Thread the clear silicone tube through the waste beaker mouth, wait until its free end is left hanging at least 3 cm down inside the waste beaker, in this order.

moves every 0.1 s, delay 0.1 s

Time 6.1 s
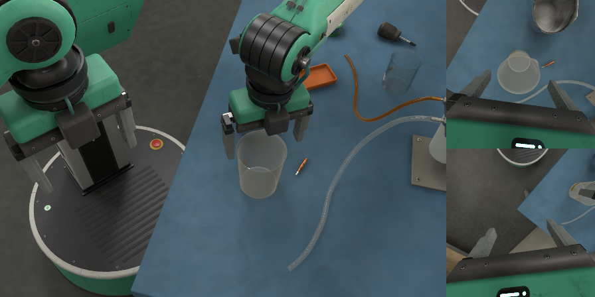C555 R464617325500600499583500555098e384591290 L518652362500600500595500530110e568606443

R550523512496516497500e536481511 L532481549500498501500
R553525512496518497491e546494512 L534485552500498500500
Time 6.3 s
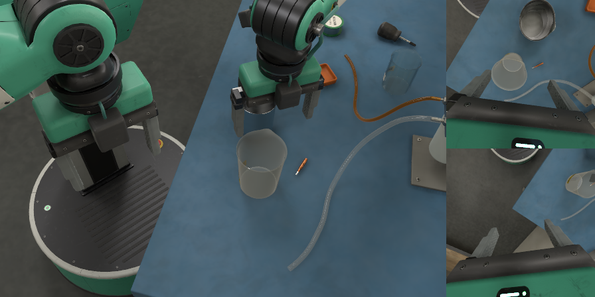C555 R471621327501600497587501549089e387588292 L522648369500600500595500531110e569605448

R554526511495519497500 L533487552501498500500
R554527510495519498490 L532487551501498500500
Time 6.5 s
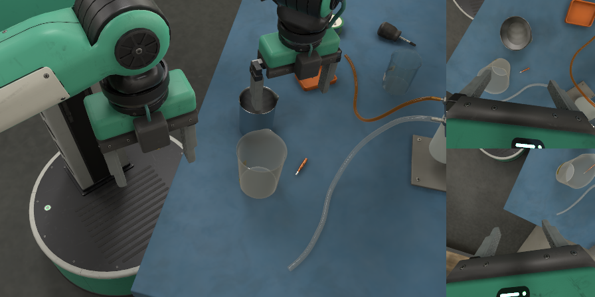C555 R485627330502600493594501533080e402586296 L532644382500600499594500533110e570605469

R553526511495518498500 L532487551500498500500
R553527511495519498491 L532487551500497500500
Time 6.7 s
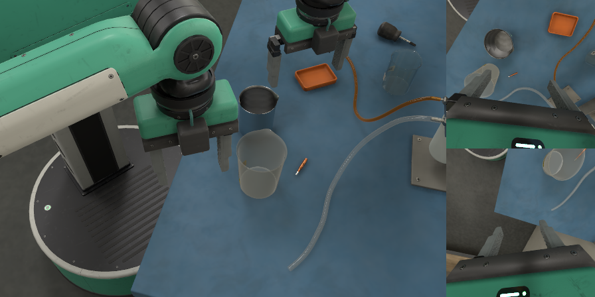C555 R493632331501599490597501523070e407586298 L537643390500600500594500534110e570605476

R552527511495519498500 L530488548
R551528511495518499492 L526489542501498499500
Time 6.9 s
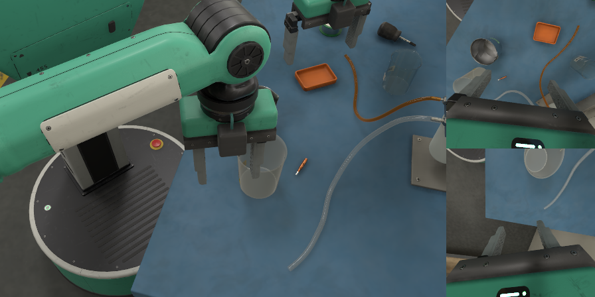C555 R508639334500599485600501506061e424589306 L546639404500600499593501536110e565607495

R549531510495517499500 L519491531
R546535510495516499493 L512494520501499500500
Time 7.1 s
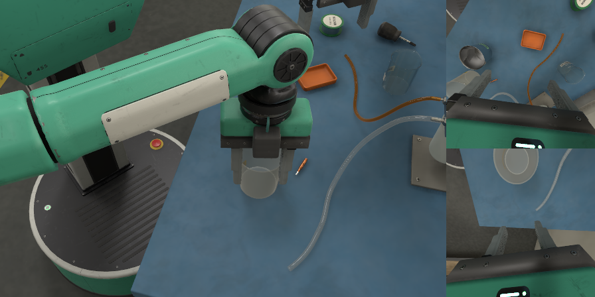C555 R519645337498598482600501493053e435592313 L551637413500600499593500537110e563608503

R543540509496516500500 L506497510
R539543509497514500495
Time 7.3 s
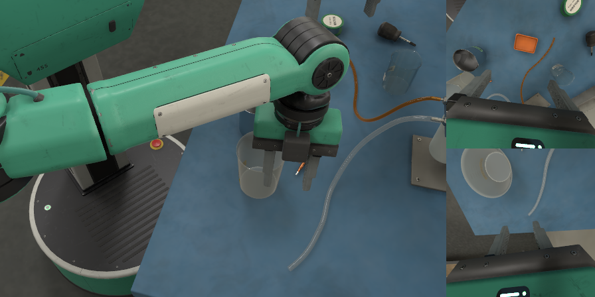C555 R528653339495598479598501482046e444597321 L554637416500600500593500538110e561608505

R533543508497512500500
R526540507497510500500
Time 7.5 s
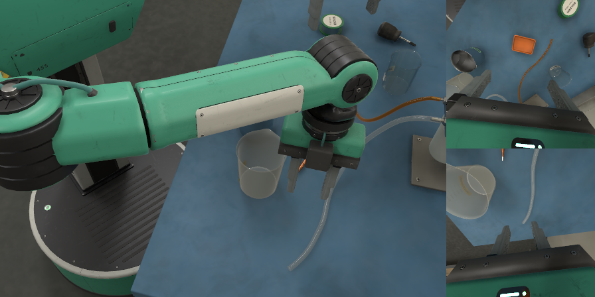C555 R537662340493597478596501472041e452602329 L554637416500600500593500538110e562608505

R518531505498507499500
R511522503498504499500
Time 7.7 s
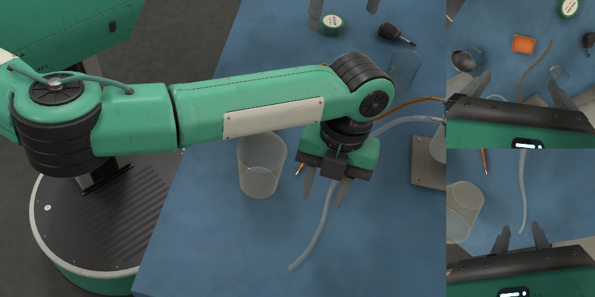C555 R541669341491597477594501466041e455605332 L554637416500600500593500538110e562608505

R504511502
R500503501
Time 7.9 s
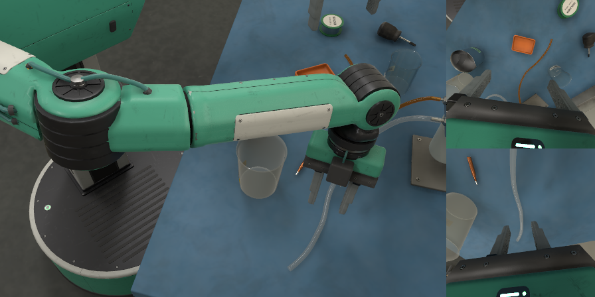C555 R544675342490596476593500463041e458609337 L554637416500600500593500538110e562608505

hold
hold
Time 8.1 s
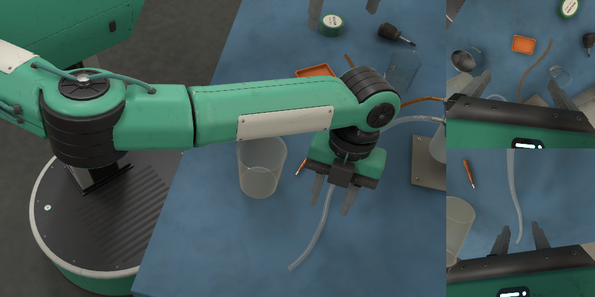C555 R544675342491596475593500463041e458609337 L554637416500600500593500538110e562608505

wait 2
R497499501 L498498500
hold
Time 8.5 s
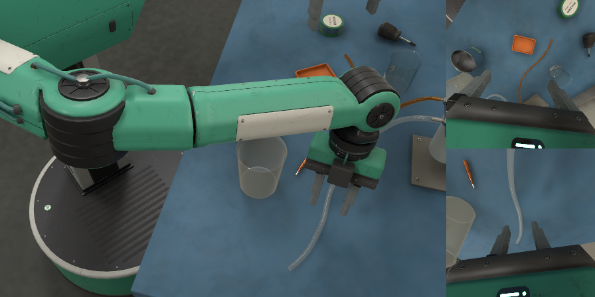C555 R544675342491596475593500463041e458609337 L554637416500600500593500538110e562608505

R498498500
L498499500
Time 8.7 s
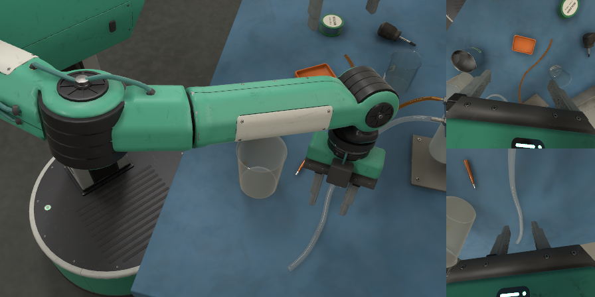C555 R544675342491596475593500463041e457609337 L554636416500600500593500538110e562608505

hold
R498501501
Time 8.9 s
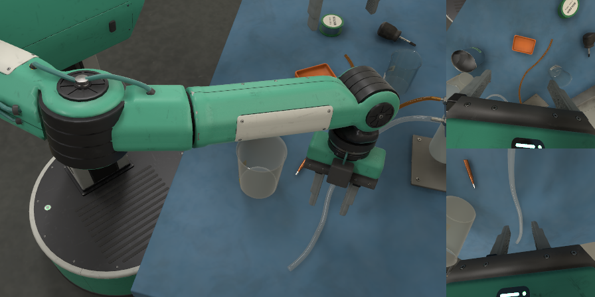C555 R544675342491596476593500463041e457609337 L554636416500600500593500538110e562608505

R498511501
R499522501
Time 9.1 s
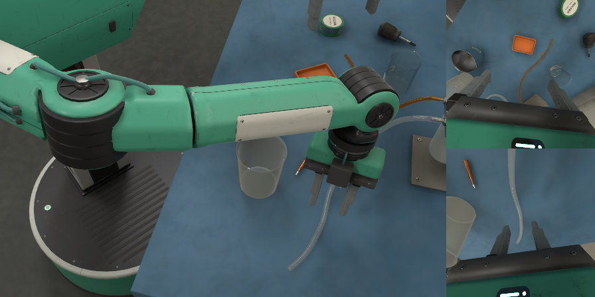C555 R544676342491596475593500463041e458610337 L554636416500600500593500538110e562608505

R499526501
R499523501
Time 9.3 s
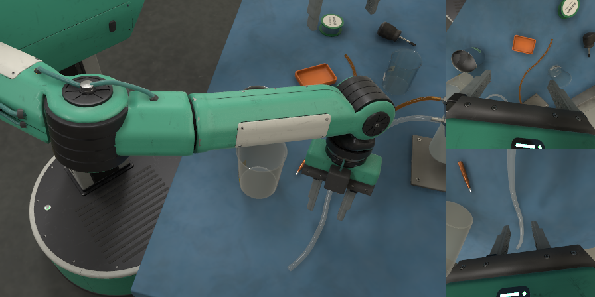C555 R544681343490596476593500463041e458612337 L554636416500600500593500538110e562608505

R498514500
hold
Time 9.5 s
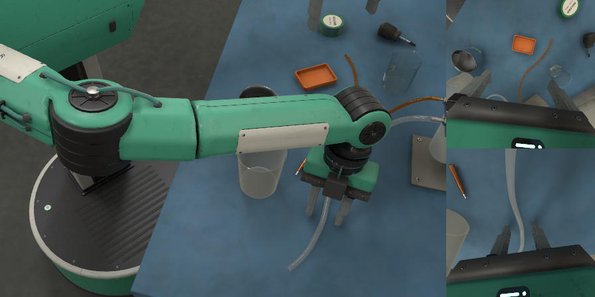C555 R544686343490596476593500463041e458615338 L554636416500600500593500538110e562608505

R498499500
R498499501500500500460
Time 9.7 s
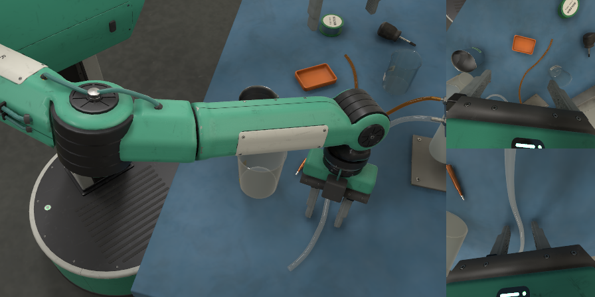C555 R544686343490596475593500463041e458616338 L554636416500600500593500538110e562608505

hold
hold
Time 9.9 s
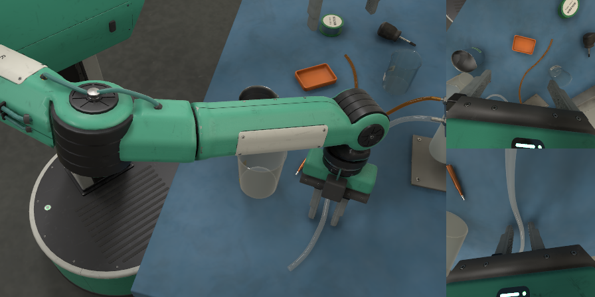C555 R544686343490596475593500463018e458616338 L554636416500600500593500538110e562608505

hold
hold
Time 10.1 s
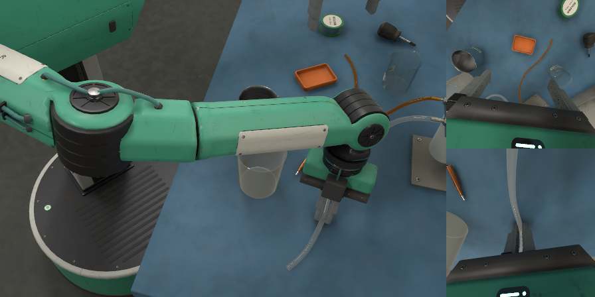C555 R544686343490596475593500463007e458616338 L554636416500600500593500538110e562608505

hold
R498487500502500499500
R498473500503501499500
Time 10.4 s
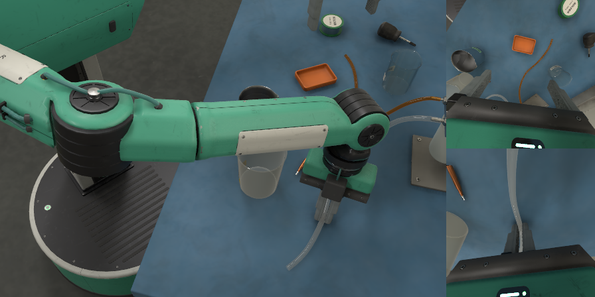C555 R544686343490597476593500463007e458616338 L554636416500600500593500538110e562608505

R497457501505502498500
R496447504507502497500
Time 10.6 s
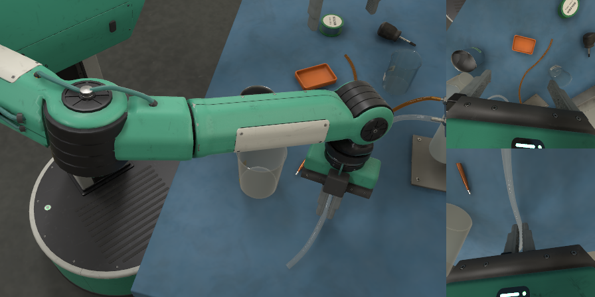C555 R544679343491597478593500462007e457613337 L554636416500600500593500538110e562608505

R494439506511503495500
R492436509514504494500
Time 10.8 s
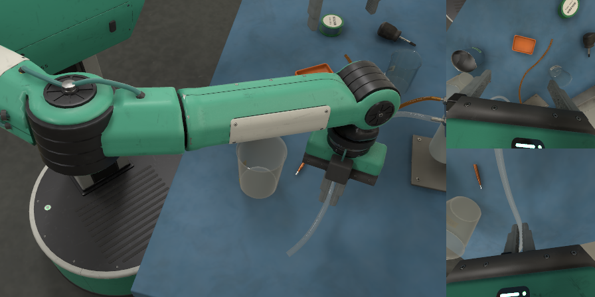C555 R543664344495599487592500460007e454604331 L554636416500600500593500538110e562608505

R488436512518505492500
R486439517521506490500
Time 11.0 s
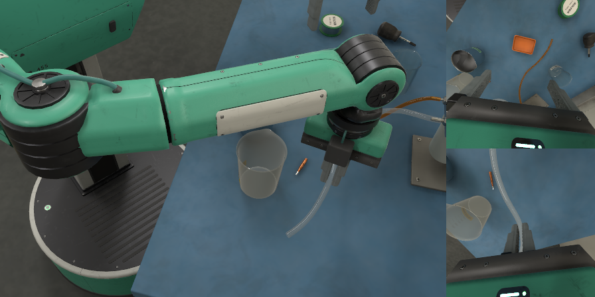C555 R542654346498600495591500458007e452602329 L554636416500600500593500538110e562608505

R484448523523508487500
R483459528524510486500
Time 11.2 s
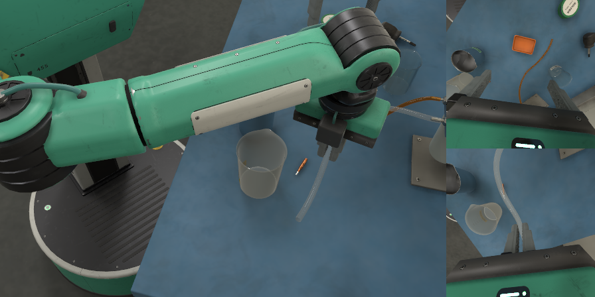C555 R539641349506599511589499454007e446598322 L554636416500600500593500538110e562608505

R482472533525512485500
R482484538524513485500
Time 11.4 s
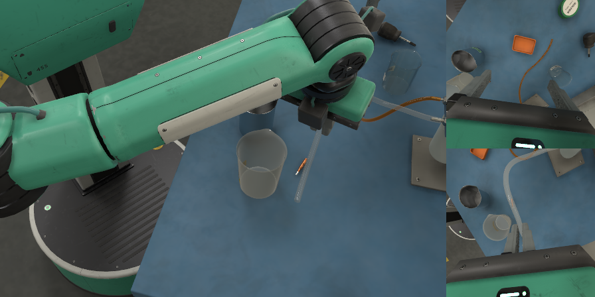C555 R535633356518595526584499446007e439598315 L554636416500600500593500538110e562608505

R483492543520515485500
R485496545517515486500
